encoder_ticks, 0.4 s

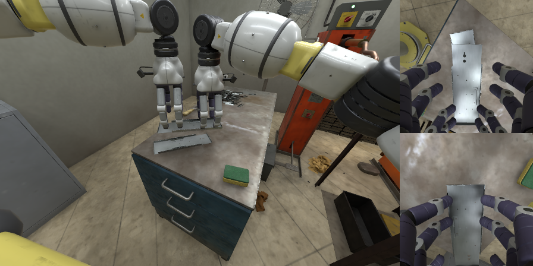R joints 113 -5 -85 57 -77 103 44, 743 123 145, 1 -1 -100, -94 -35 0, 64, tips 29 -44 233, 29 46 234, -29 46 234, -29 -48 234. L joints -41 146 62 93 -54 89 70, 688 271 175, 0 1 -100, 94 34 0, 120, tips 29 73 235, 29 -73 235, -29 -73 235, -29 73 235. Torso joints 318. Camera 187 22 460, 79 20 -58, 24 -97 0
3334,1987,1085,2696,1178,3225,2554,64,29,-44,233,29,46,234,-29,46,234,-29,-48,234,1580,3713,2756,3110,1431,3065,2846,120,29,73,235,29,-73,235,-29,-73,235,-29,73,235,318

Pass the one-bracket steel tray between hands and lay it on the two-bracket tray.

3330,1990,1090,2694,1183,3224,2554,49,29,-26,229,29,20,226,-29,19,226,-29,-19,226,1576,3711,2759,3113,1427,3059,2849,121,29,73,235,29,-73,235,-29,-73,235,-29,73,235,319
